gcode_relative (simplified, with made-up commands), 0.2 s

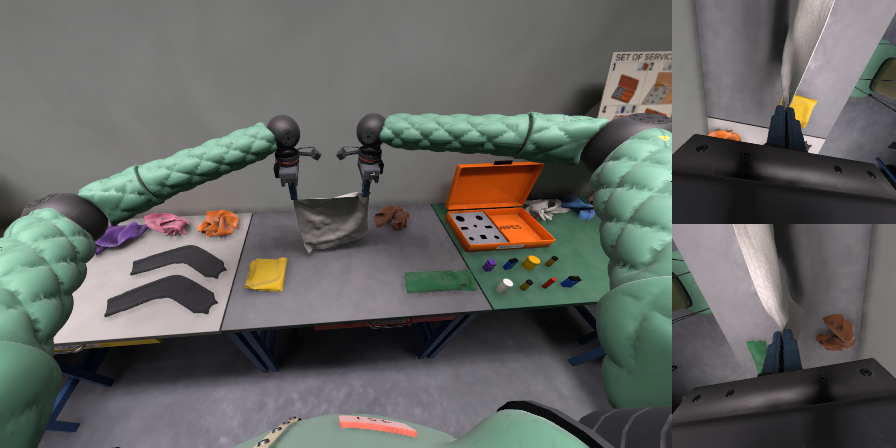R 757 -161 1122, 0 0 -100, 100 0 0, 2. L 758 79 1124, -1 0 -100, -100 0 1, 2. Base. Head -5 44. Camera 149 -8 1579, 71 -6 -70, -9 -100 0

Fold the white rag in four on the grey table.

T1 G91 G1 X0.0 Y0.0 Z0.0 A0.0 B0.0 C0.0 S0.0
T2 G91 G1 X0.0 Y0.0 Z0.0 A0.0 B0.0 C0.0 S0.0
